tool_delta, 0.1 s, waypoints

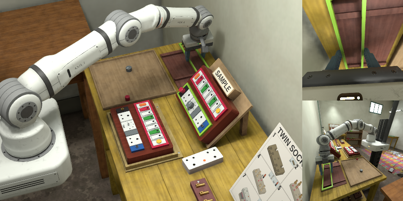R 109 1187 1638, -8 96 27, -96 0 -28, 56. Base. Camera 1225, -4 65 76, 100 6 0

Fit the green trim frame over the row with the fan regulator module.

R494501478500500500494 B500500500
